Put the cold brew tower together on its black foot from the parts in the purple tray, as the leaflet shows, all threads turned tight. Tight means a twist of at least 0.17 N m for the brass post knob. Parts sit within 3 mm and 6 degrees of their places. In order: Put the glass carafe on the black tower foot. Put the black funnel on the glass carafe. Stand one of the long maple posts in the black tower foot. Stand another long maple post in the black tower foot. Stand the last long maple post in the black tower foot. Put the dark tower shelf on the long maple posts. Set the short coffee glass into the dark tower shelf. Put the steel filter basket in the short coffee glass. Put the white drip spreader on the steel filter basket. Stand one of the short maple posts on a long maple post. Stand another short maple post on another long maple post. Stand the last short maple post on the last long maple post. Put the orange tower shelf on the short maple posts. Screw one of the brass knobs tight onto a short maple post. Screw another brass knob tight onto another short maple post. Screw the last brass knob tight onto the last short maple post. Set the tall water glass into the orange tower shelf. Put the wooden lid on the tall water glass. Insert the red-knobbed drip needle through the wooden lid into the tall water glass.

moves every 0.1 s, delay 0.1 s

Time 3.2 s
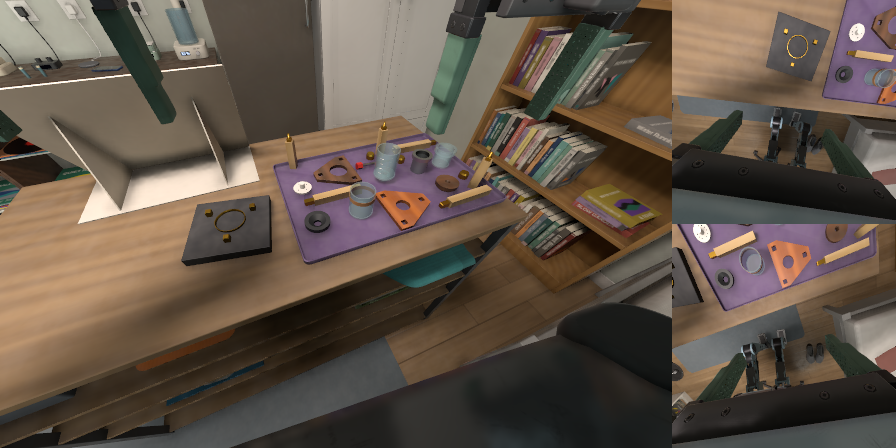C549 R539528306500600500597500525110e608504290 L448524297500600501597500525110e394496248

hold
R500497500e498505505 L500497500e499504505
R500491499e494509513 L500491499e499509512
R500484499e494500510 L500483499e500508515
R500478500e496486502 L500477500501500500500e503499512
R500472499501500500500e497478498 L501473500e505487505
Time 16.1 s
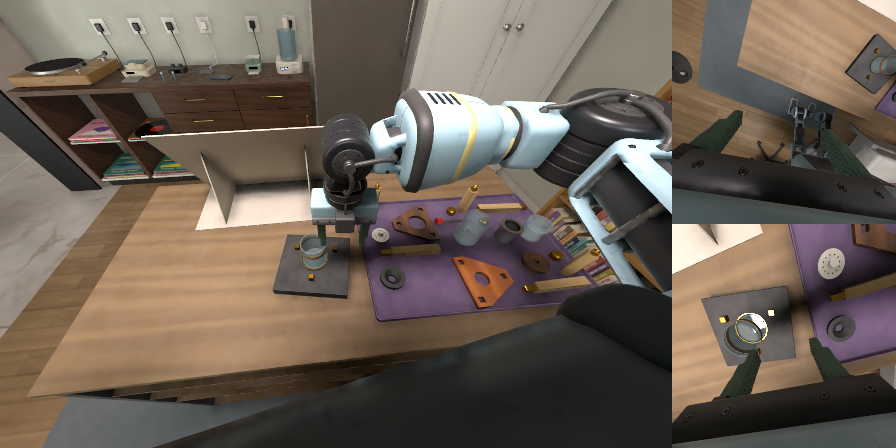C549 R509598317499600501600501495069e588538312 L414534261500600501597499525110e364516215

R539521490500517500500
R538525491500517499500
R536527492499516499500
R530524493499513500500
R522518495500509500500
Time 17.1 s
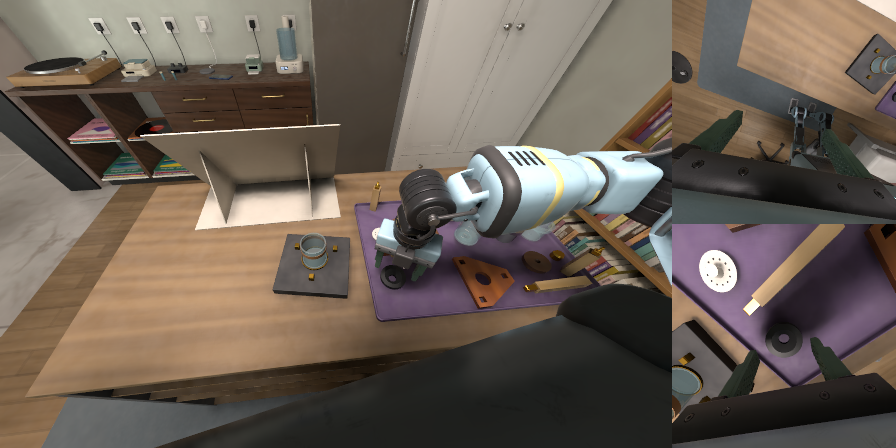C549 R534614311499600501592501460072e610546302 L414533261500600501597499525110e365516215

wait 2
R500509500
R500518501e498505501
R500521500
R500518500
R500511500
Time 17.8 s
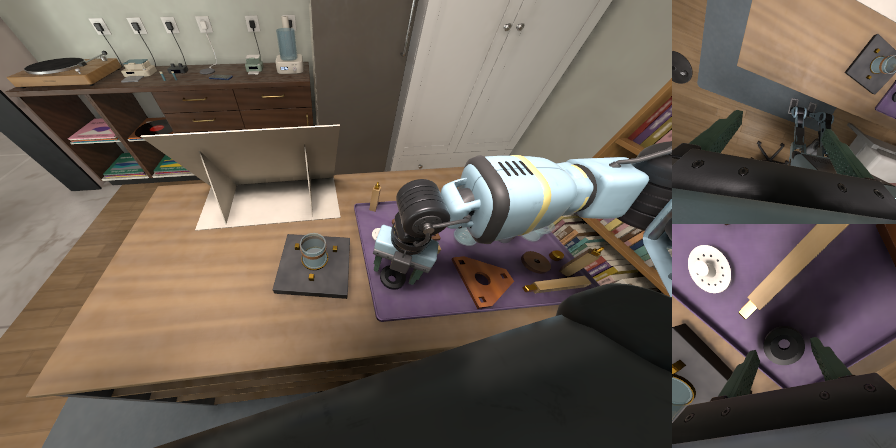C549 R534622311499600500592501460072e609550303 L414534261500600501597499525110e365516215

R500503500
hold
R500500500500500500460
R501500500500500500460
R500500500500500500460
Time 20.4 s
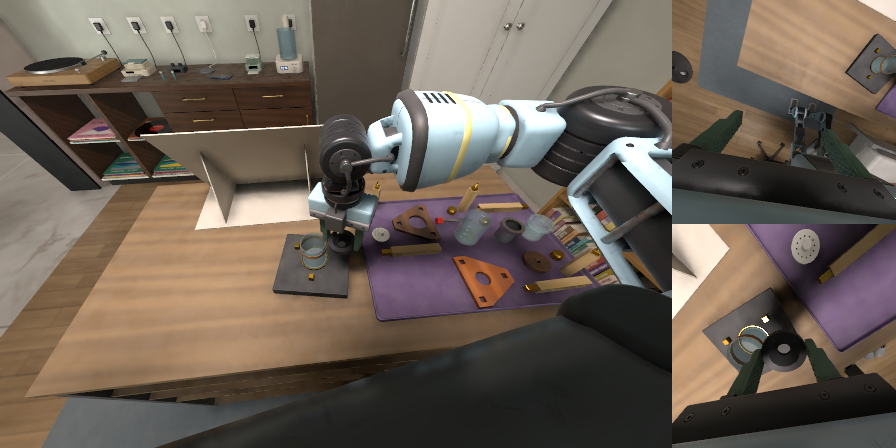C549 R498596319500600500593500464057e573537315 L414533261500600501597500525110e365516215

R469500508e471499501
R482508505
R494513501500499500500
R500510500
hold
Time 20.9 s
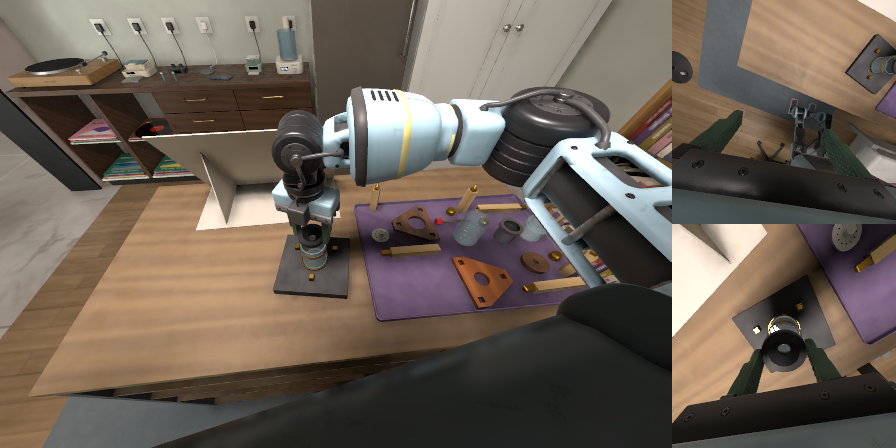C549 R487599322499600500594501466057e564539316 L414534261500600501597499525110e364517214

hold
hold
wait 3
R500503500
R500507500
R500508500
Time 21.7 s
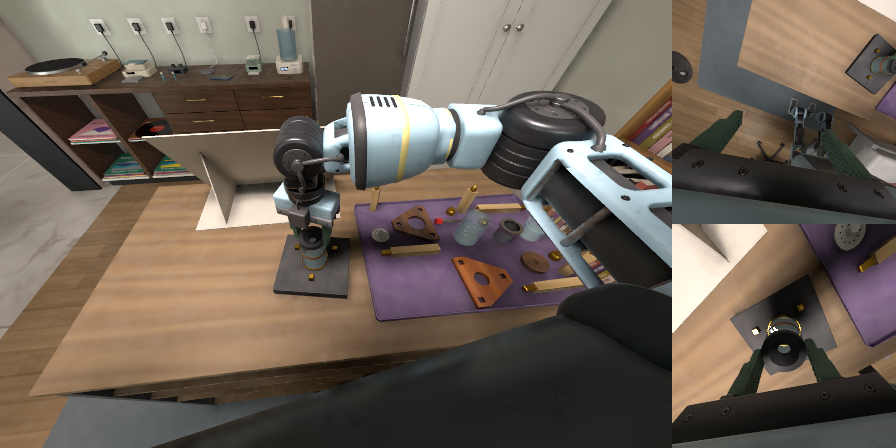C549 R487601322499600500594501466057e564540316 L414534261500600501597499525110e364517215

R500507500
R500507499
R500506499
R500503500
hold
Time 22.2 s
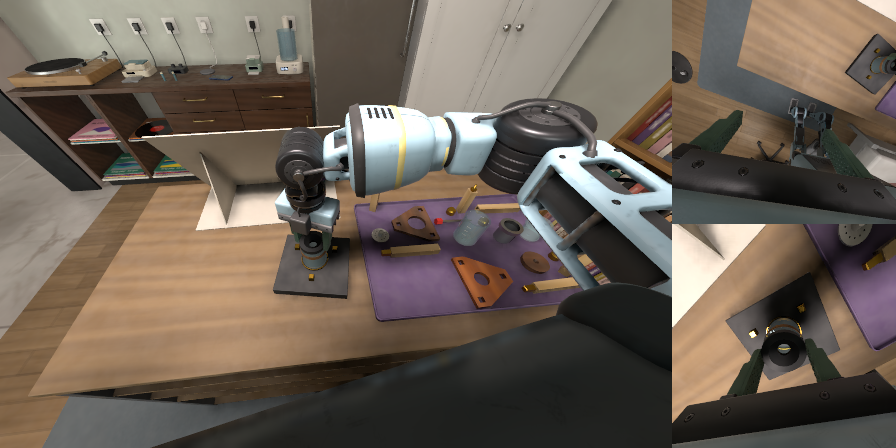C549 R487604322499600500594501467057e564542316 L414534261500600501597499525110e364517215

hold
R500501500500500500512
hold
hold
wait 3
R500491501
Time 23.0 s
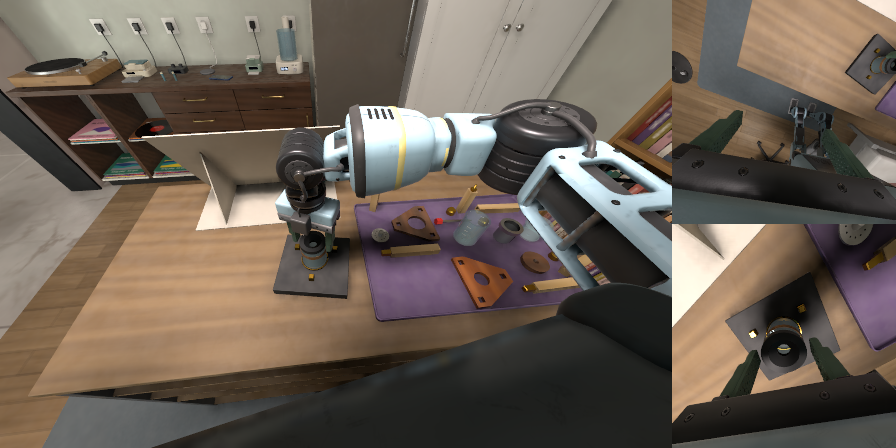C549 R487604322499600500594501466069e564542316 L414534261500600501597499525110e364517215

R502482501500501500500
R509481501501505498500
R518487501501510495500
R525491503501514494500
R529495504501515493500
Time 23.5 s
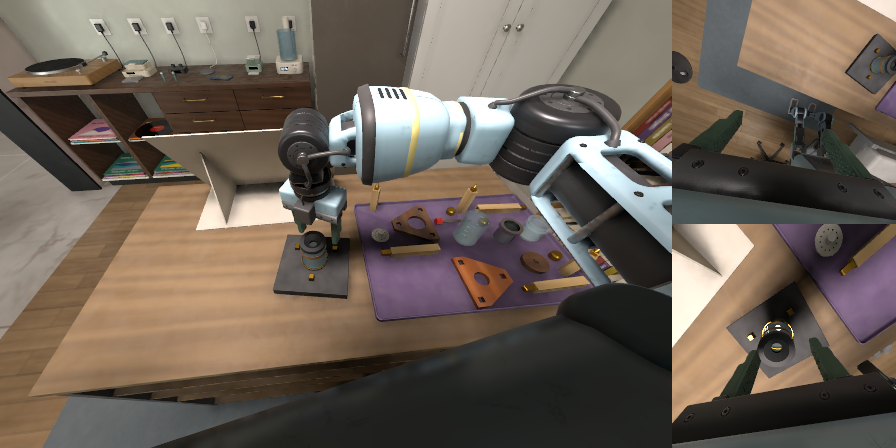C549 R494596323505600501589496454069e568537316 L414534261500600501597499525110e364517215

R531498504502516493500
R531500504502516493500
R533504504502516493500
R535508504503515492497e517498498
R532510504504514493500e514499498
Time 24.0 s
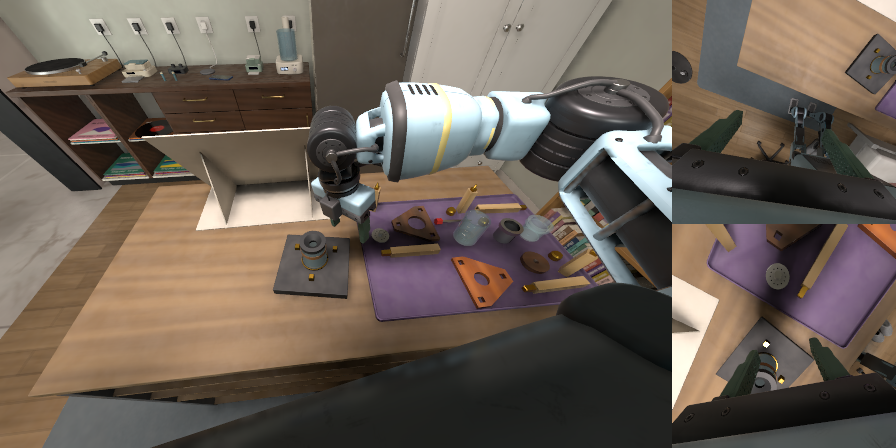C549 R512597325519598502570488430066e577534314 L414534261500600501597499525110e365516214

R526510503504513494493e511500498
R521509503504514494500
R520512502504515493494
R520512502505515493500
R520512503506515493493
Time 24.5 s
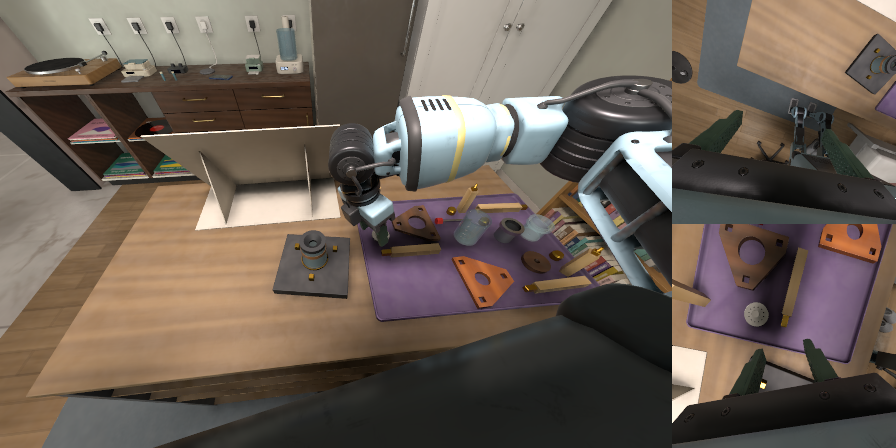C549 R524603326531595503547487413053e582536313 L414534261500600501597499525110e365516214

R521513503507515493500
R522514503507515493493
R522515503507514493500
R521515503507514493495
R521515503507513494500
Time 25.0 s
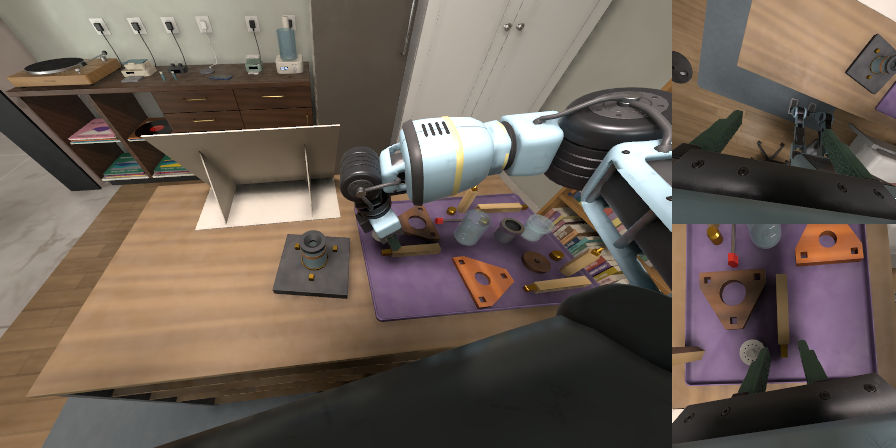C549 R536611328544590504519495402034e584539313 L414534261500600501597499525110e365516215

R519514502507511495500
R511509501504507497500
hold
hold
hold
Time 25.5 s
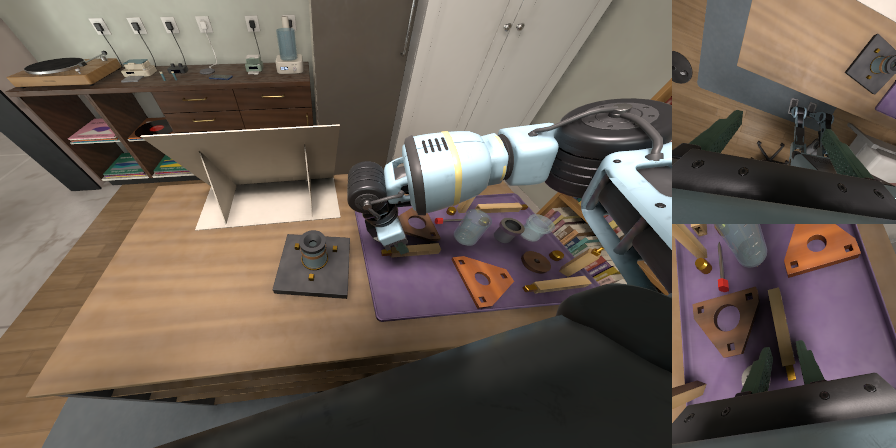C549 R541615329549587504508500400034e585541313 L414534261500600501597499525110e365516215

hold
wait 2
R500509500
R499518500
R500521500
R500518500e495506501
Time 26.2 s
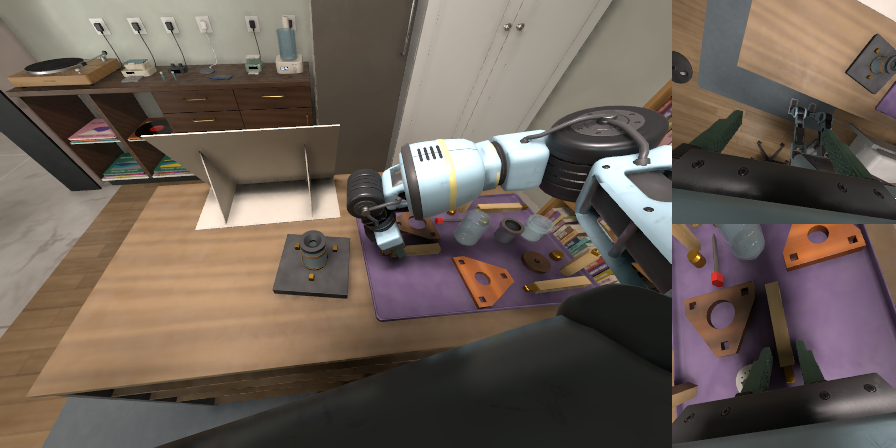C549 R540621329549587504508500400034e584544313 L414534261500600501597499525110e365516214

R500511500
hold
hold
R500500499500500500466
hold
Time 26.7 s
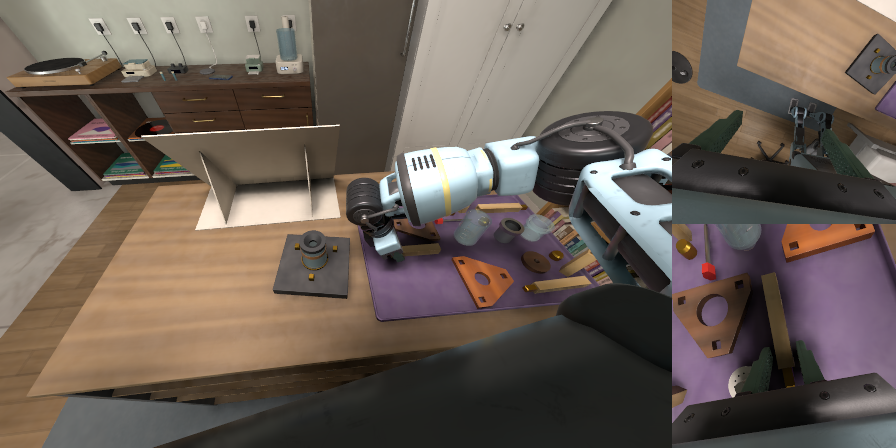C549 R540624329549587504508500400033e583545314 L414534261500600501597499525110e365516215

R500500500
hold
hold
hold
R500489500
R500477500
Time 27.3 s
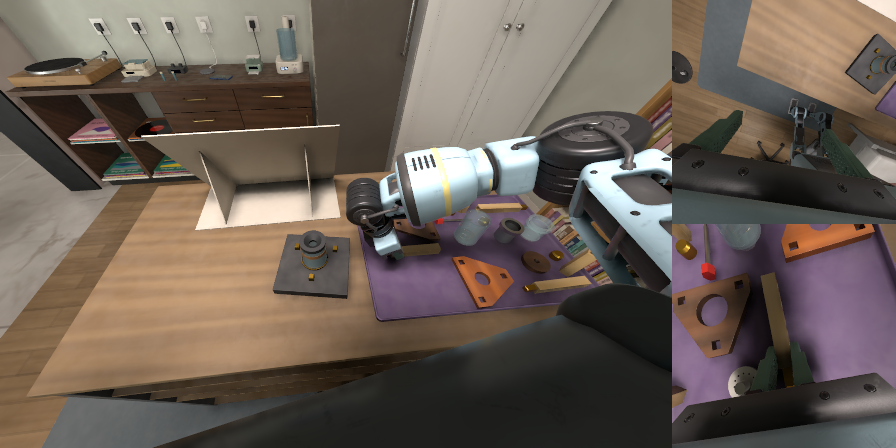C549 R540620329549587504508500400019e583544313 L414534261500600501597499525110e365516214

R497467501
R495465503500500501500
R489468505501501507500
R484474506501501514500
R480477508501501518500
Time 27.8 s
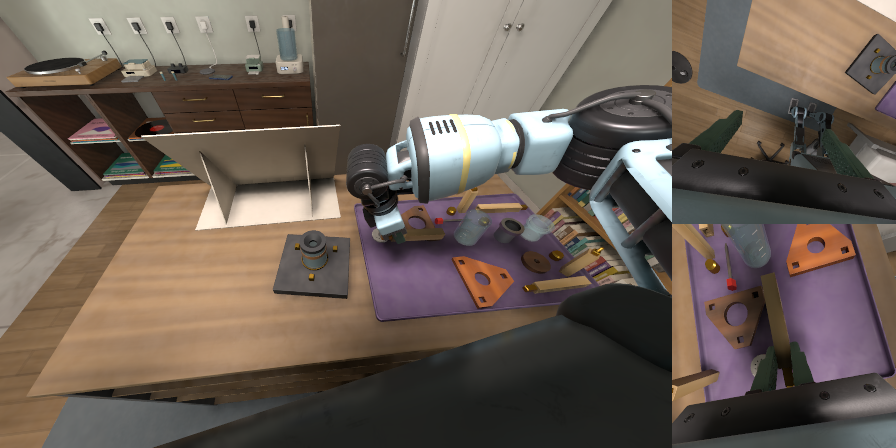C549 R536605330539592505508503400019e588536312 L414534261500600501597499525110e365516215

R478479508501501519500
R477480509502501518500
R476479509501502518500
R476478509501502519500
R476479509501501519500
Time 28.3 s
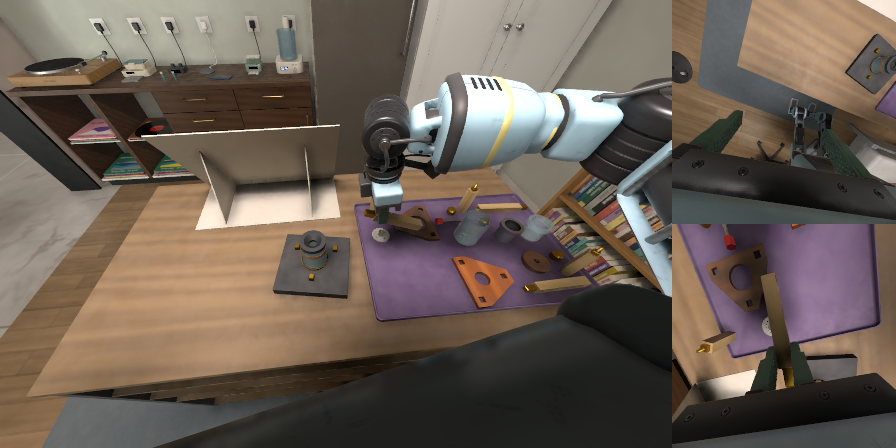C549 R523593335505600507503507400019e594534310 L414534261500600501597499525110e365516214

R476480508501501519500e510499496
R476481506500501519500e509499496
R476481505500501519500
R476482504500502518500
R475484502500502518500
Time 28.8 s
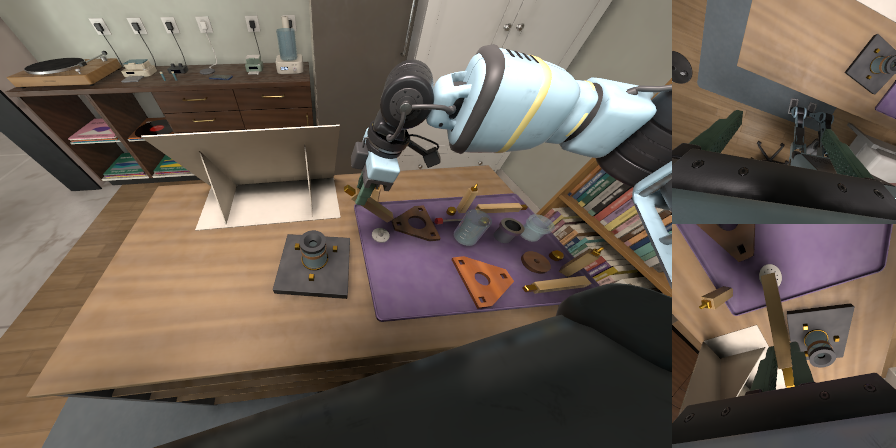C549 R510582339471595508498508400019e599535308 L414534261500600501597499525110e364516215

R474484501500501518500
R471483499500501519500
R469483496499501519500
R469485493499501519500
R468487491499501519500
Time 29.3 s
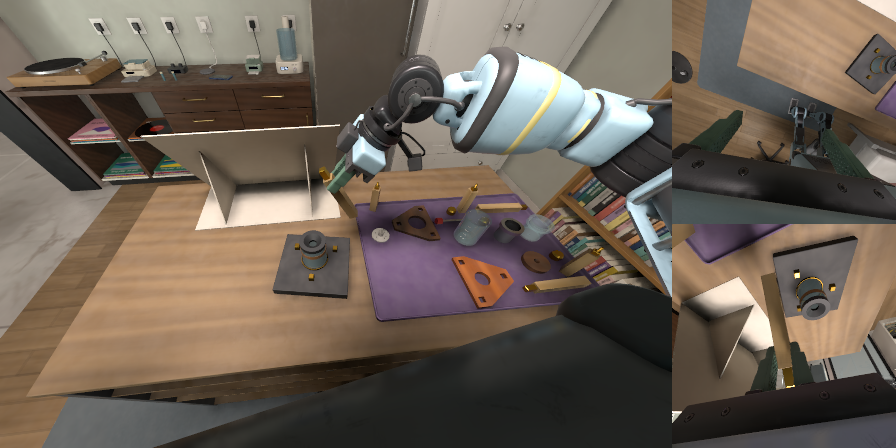C549 R494573337440580508494506400019e600540308 L414534261500600501597499525110e365516215

R469489490499500519500e501511500
R470491489499500519500
R474496490498500519500
R477501491498500518500
R482509493499500513500
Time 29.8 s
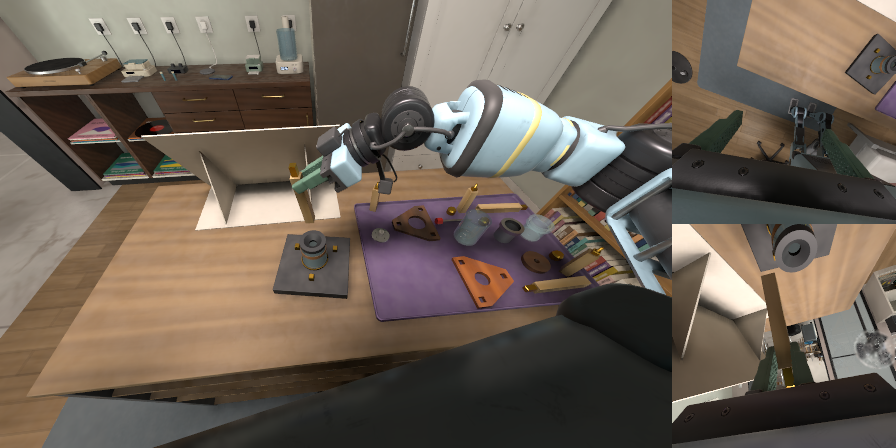C549 R479570332416554507492500400019e599549308 L414534261500600501597499525110e365516215

R486518494500500507500
R491526496
R496529498
R499528499
R500523499e500507499
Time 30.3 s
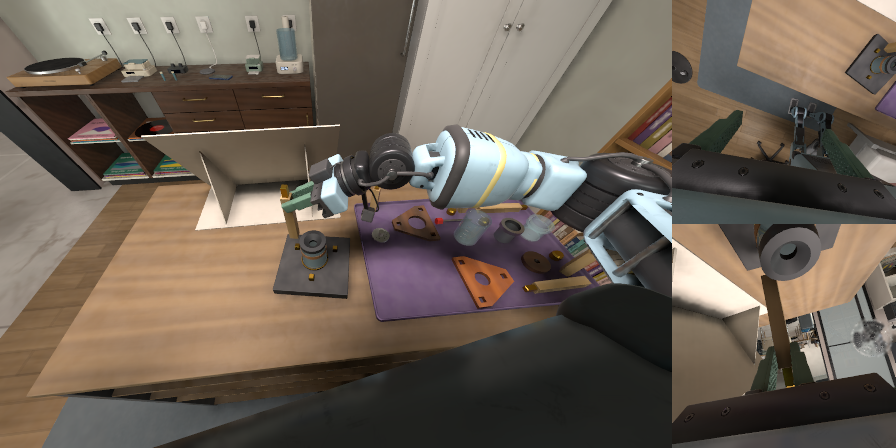C549 R475584330413549507492500400019e597557308 L414534261500600501597499525110e364516214

R500514500
hold
hold
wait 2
R501503499
R501506499
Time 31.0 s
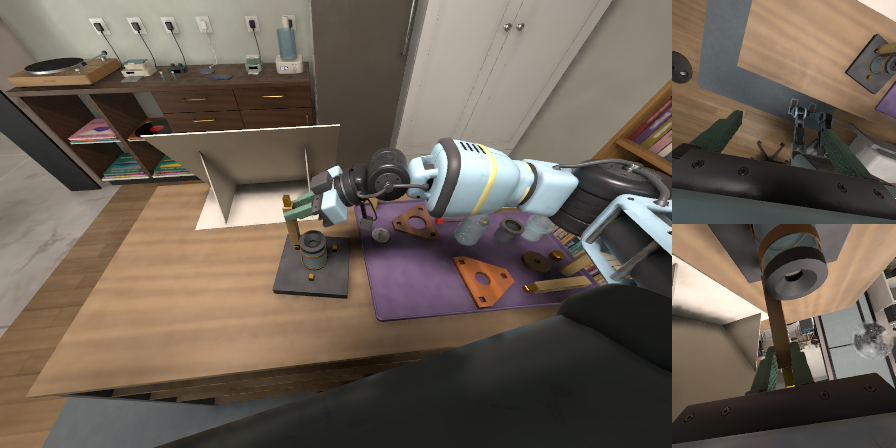C549 R475586330413549507492500400019e597558307 L414534261500600501597499525110e365516215

R500508499
R500507500
R500506500
R500505500
R500503500
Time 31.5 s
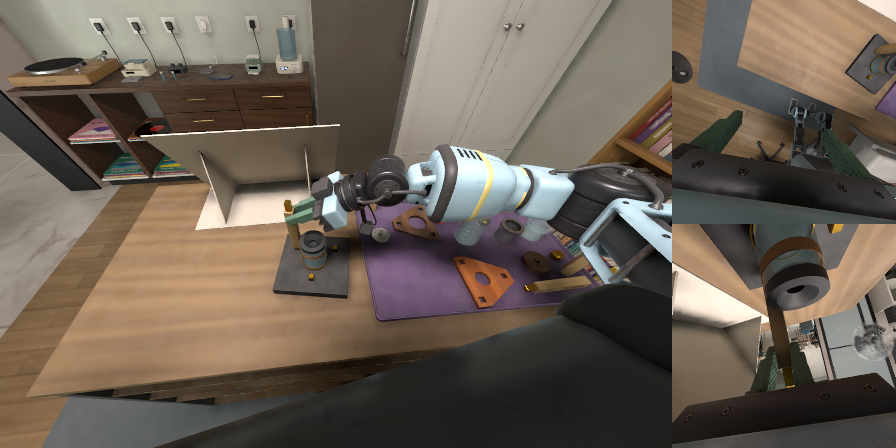C549 R475590330413549507492500400019e597560307 L414534261500600501597499525110e365516215

hold
hold
R500503500
R500506500
R500506500
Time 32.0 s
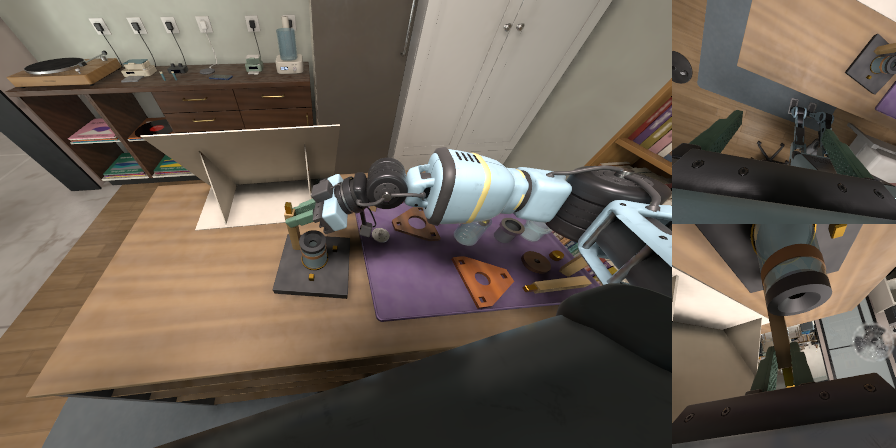C549 R475592330413549507492500400019e597561307 L414534261500600501597499525110e365516215

R500505500
hold
hold
R500502500500500500511
hold
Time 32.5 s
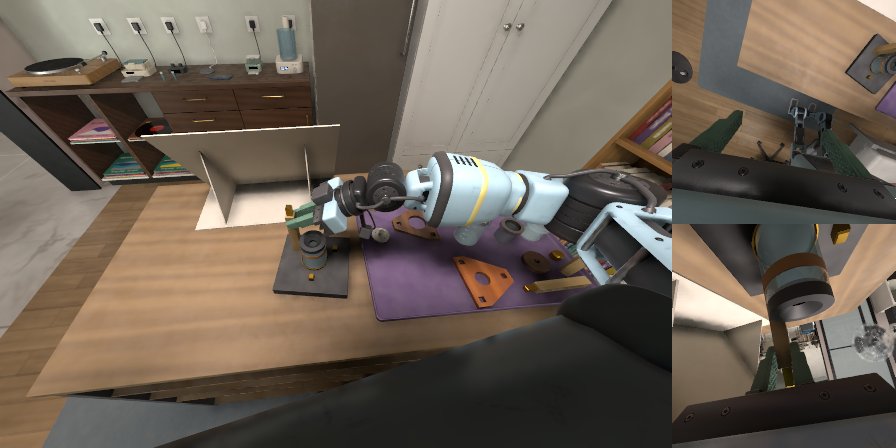C549 R475593330413549507492500400026e597561307 L414534261500600501597499525110e365516215

hold
hold
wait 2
R500489500
R500477500
R500467501
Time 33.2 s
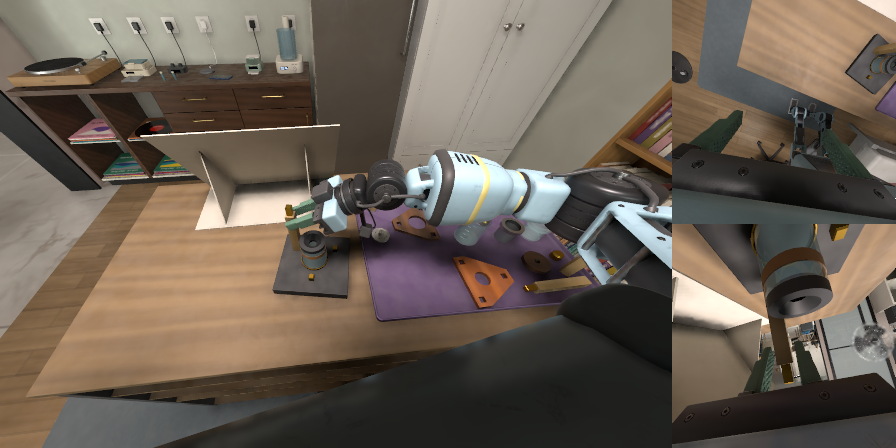C549 R475589330413549507492500400030e597559307 L414534261500600501597499525110e365516214

R503464500500500499500
R517473497500500495500e512477498
R532490494501500489500
R544504493502500486500
R550513492501500484500
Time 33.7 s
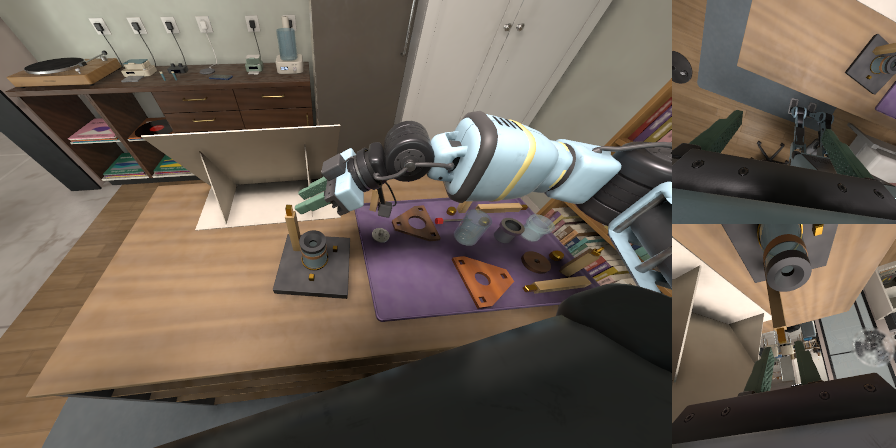C549 R490580328422563509492504400030e606549304 L414534261500600501597499525110e365516215

R552517491501499483500
R552517491501499483500
R552516491501499483500
R553516491501499483500e525491480
R552516491501499483500e523491480
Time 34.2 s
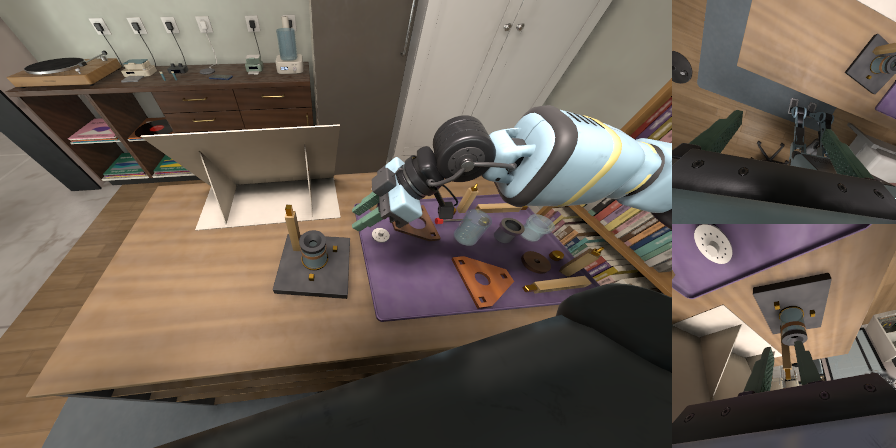C549 R516588323443582510494508400030e621545294 L414534261500600501597499525110e365516214

R553516490501499483503e521494479
R553516491500498483500
R554516491500498483500
R553516491500498482500
R554515491500499482500
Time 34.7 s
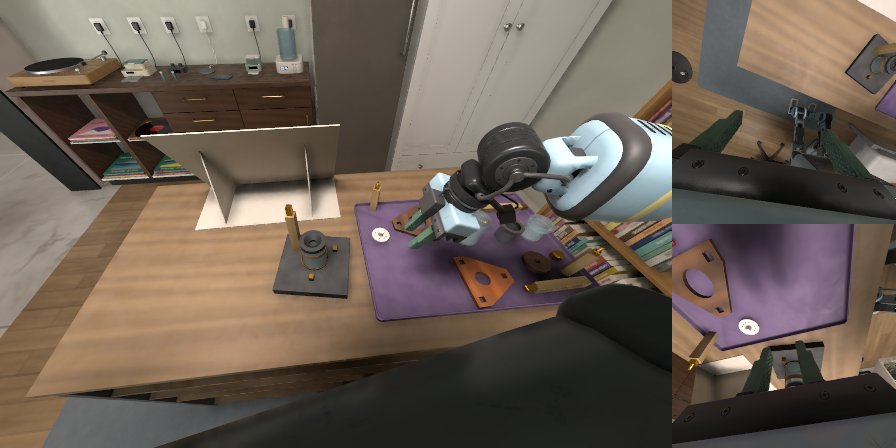C549 R545596318471595510500510400033e631543282 L414534261500600501597499525110e365516215

R554515491500499483500
R554514491500498483500
R554514490500498482500
R553514490500499483500
R553514491499499483500
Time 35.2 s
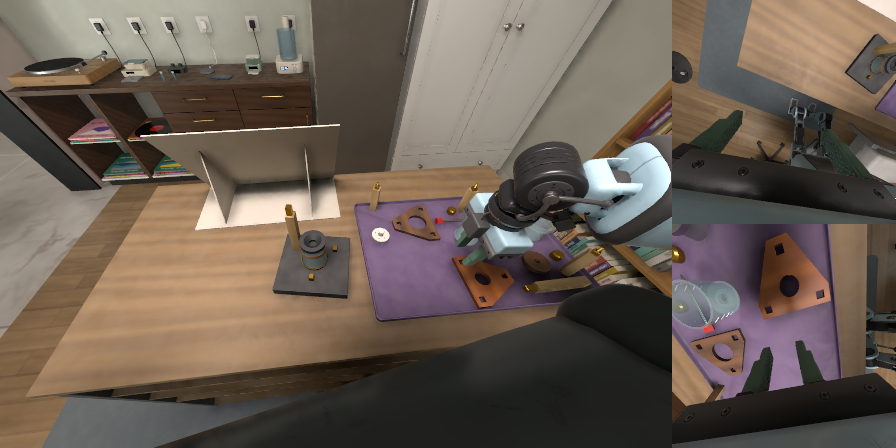C549 R577604312505599509505509401033e640544268 L414534261500600501597499525110e365516214

R553514491499498483500
R553513491499498483500
R554512490499499482500
R554512490499499483500
R552512491498499483500
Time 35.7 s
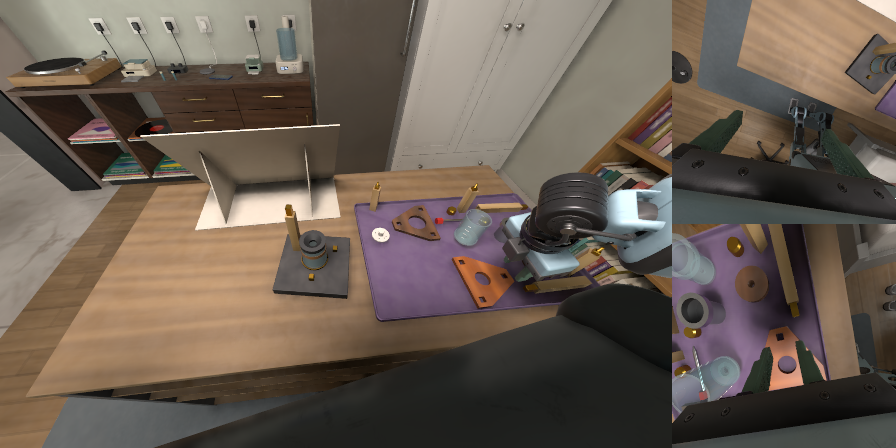C549 R603611307533594508510505401033e644544256 L414534261500600501597499525110e365516214

R548511492498499484500e505501483 Le500500501
R541509493499499487500
R524505496500499492500
hold
hold
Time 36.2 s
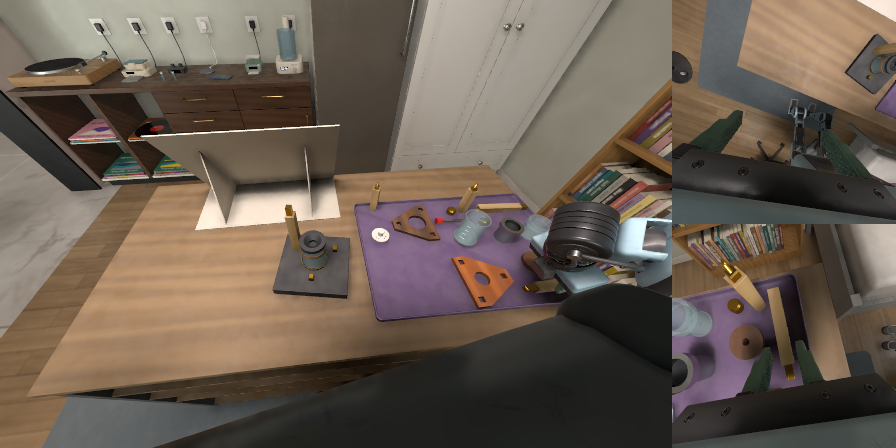C549 R620615304550587507512501401033e646545250 L414534261500600501597499525110e364517215

hold
hold
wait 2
R500509501
R500518501
R500520500
